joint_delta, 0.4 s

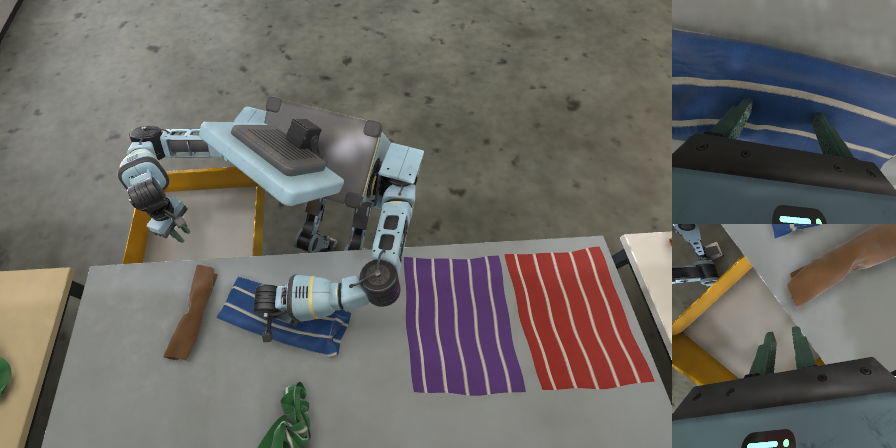R joints 133 74 -74 120 106 -102 -40, 427 -343 968, 9 11 -99, 100 -3 9, 24. L joints 133 12 -104 84 100 -79 71, 539 17 814, 0 1 -100, 0 -100 -1, 85. Torso joints 299. Base. Camera 707 327 2000, -41 -20 -89, -34 94 -5

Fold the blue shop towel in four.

R500500500499500500500500 L496499500496501499497487 B500500500
